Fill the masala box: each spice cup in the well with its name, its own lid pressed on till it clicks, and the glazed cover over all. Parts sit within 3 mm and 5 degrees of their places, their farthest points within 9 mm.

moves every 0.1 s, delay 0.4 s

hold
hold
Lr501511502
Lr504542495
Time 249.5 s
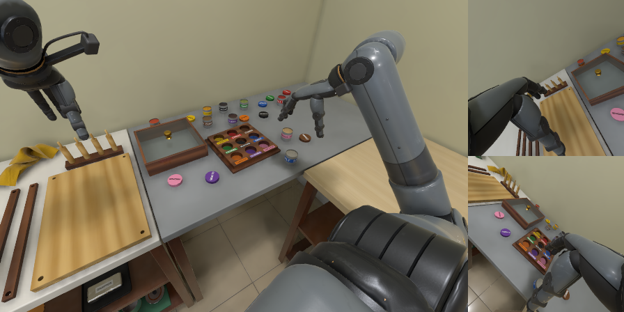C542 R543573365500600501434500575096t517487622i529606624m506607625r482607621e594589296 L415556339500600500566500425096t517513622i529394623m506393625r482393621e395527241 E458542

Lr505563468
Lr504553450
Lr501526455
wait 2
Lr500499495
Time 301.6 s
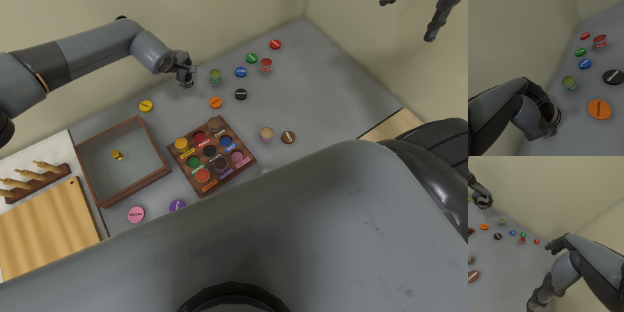C569 R585564351501600501461500592096t517487622i529606623m506607625r487540567e611581269 L459635373500600501487501401039t516482624i526427625m506427624r487459559e406554284 E477569

L519501445499516500500
L519501445499515500500
L519502447499514500500
L517505453499511500500
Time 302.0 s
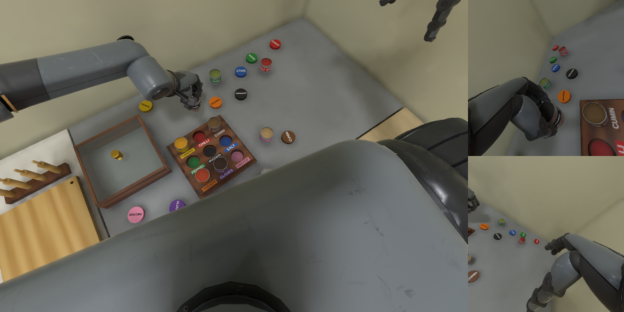C569 R585564351501600501461500592096t517487622i529606623m506607625r487540567e610581269 L467635346500600501462501408039t516482624i526427625m506427624r487459557e393550275 E477569

L514509461499508500500
L509512474499505500500
L504513485
L502512493499501500500
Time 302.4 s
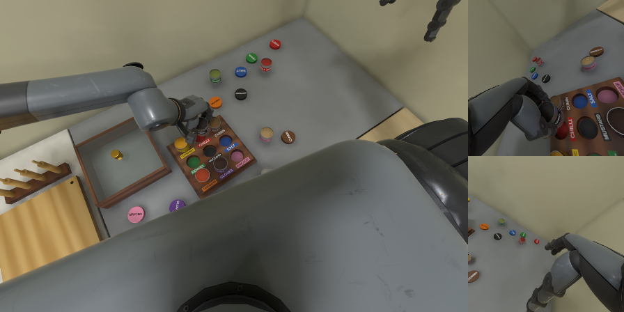C569 R585564351501600501461500592096t517487622i529606623m506607625r487540567e610581269 L475636324500600501444501417039t516482624i526427625m506427624r487458556e388549270 E477569

L501511498
L500507501
L500505500
L500503500
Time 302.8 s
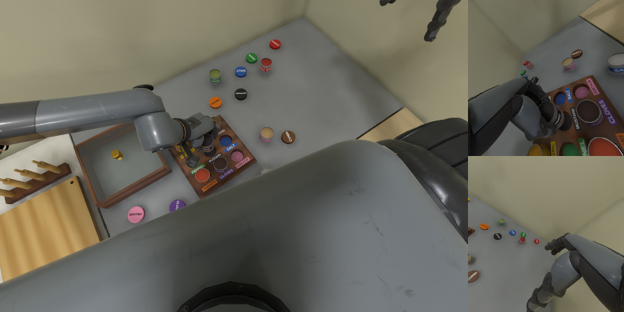C569 R585564351501600501461500592096t517487622i529606623m506607625r487540567e610581269 L478641316500600500440500420039t516482624i526427625m506427624r487458556e388553268 E477569

hold
L500500500
hold
hold
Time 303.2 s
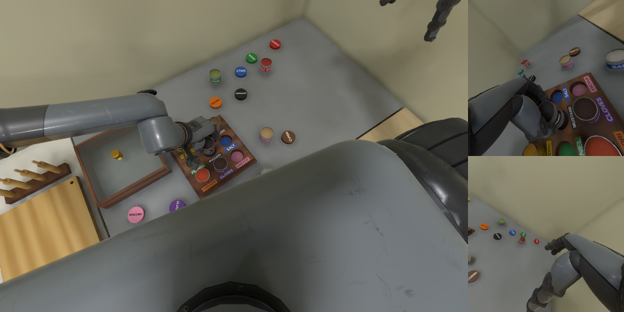C569 R585564351501600501461500592096t517487622i529606623m506607625r487540567e610581269 L478644316500600500440500420039t516482624i526427625m506427624r487458556e388555269 E477569

L500504500500500499500
L501508500500500498500
L501510500
L500509500
L500508500
L500508500
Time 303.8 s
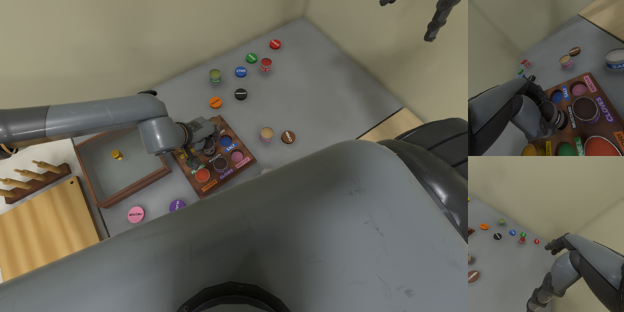C569 R585564351501600501461500592096t517487622i529606623m506607625r487540567e610581269 L478645316501600499440500420039t516482624i526427625m506427624r487458556e388556268 E477569

L500508500
L500509500
L500508500
L500506499
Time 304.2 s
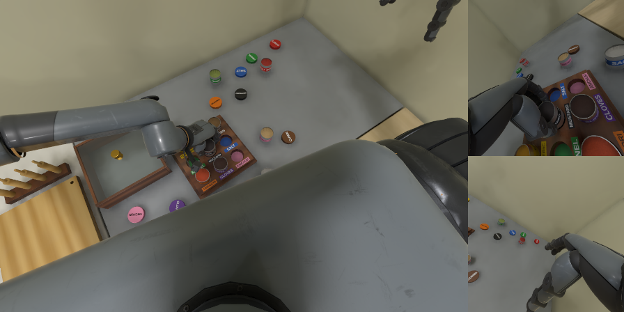C569 R585564351501600501461500592096t517487622i529606623m506607625r487540567e610581269 L478649316502600499440501420039t516482624i526427625m506427624r487458556e389559269 E477569

hold
hold
Lt502491498i500505499m500504499
Lt501497500i500502500m500501500
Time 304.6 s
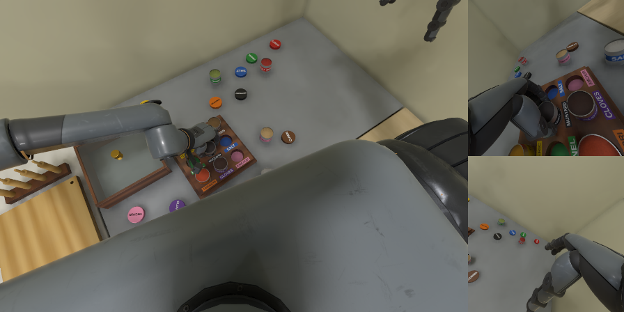C569 R585564351501600501461500592096t517487622i529606623m506607625r487540567e610581269 L478653316502600499440501420039t516482624i526427625m506427624r487458556e390561269 E477569

L499500500t500501500i500499500m500499500
L500498500
L501489500t500501500i500499500m500499500
L504478501t500502500i500498500m500498500
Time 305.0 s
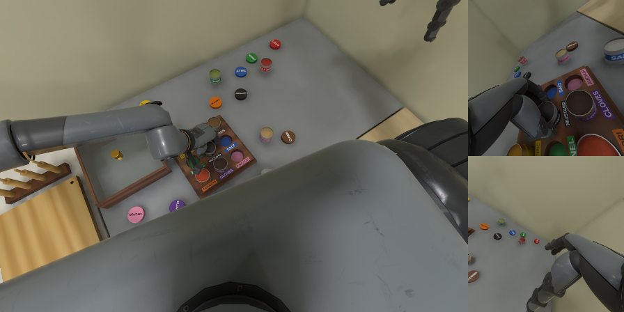C569 R585564351501600501461500592096t517487622i529606623m506607625r487540567e610581269 L478653316502600500440501420040t516483623i526426625m506427624r487458556e390561269 E477569

L513468504t500505500i501494500m500494500r500500501
L524464508500501500500t500506500i501492500m500492500r500501505
L538471512500502500500
L548482514500502501500t501502500r500501505
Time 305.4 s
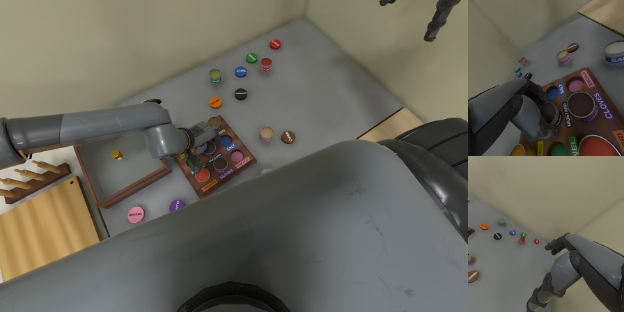C569 R585564351501600501461500592096t517487622i529606623m506607625r487540567e611581269 L479648316502600500440501420043t516485624i526425625m506425625r487458556e389558269 E477569

L552491516r500501505
L554497517500502500500r500501505
L554501516
L551503515501501500500
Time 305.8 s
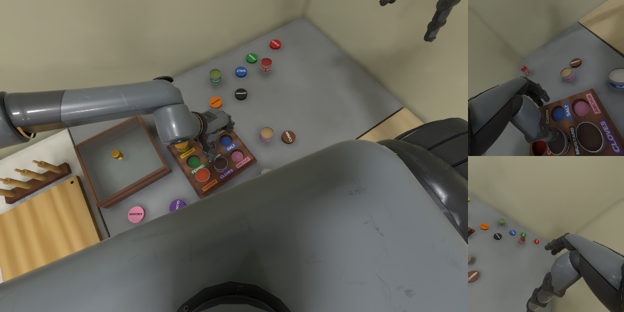C569 R585564351501600501461500592096t517487622i529606623m506607625r487540567e611581269 L494636321501600500439500421056t516490624i527417625m506418625r487459561e398555279 E477569

L545507513501501500500e543514513
L536511511501501500500e536514507
L523514507e523512502
L510515504
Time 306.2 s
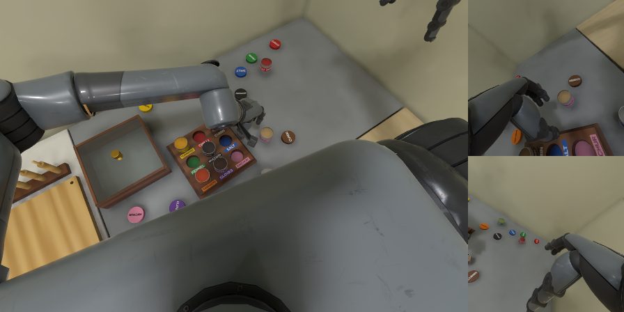C569 R585564351501600501461500592096t517487622i529606623m506607625r487540567e610581269 L517636327500600499437499422056t517490624i527417625m506417625r487460566e418559289 E477569

L502513502
L500508500
L500504499
hold
